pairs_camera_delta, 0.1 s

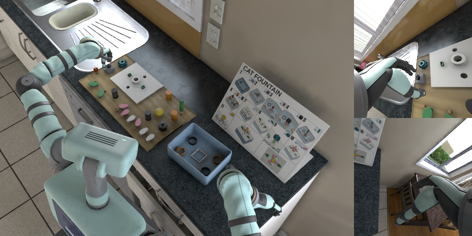R 241 272 1024, 0 59 81, 100 6 -4, 81, tips 13 -10 103, 18 89 104, 3 90 105. L -323 -253 1595, 0 60 80, -21 78 -58, 48, tips 13 -9 105, 20 -70 106, 5 -70 105. Base. Camera 1269, 0 -59 -80

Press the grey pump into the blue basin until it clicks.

R: position x=+0 y=-1 z=+0 rotation rx=-0.1 ry=+0.0 rz=+0.0 | L: position x=-14 y=-13 z=+47 rotation rx=+0.4 ry=-2.3 rz=-3.9 grip=+1 thumb thumb_x=+0 thumb_y=+0 thumb_z=+0 index index_x=+0 index_y=+0 index_z=+0 middle middle_x=+0 middle_y=-1 middle_z=+0 | base forward=+0 left=+0 turn_left=+0.0
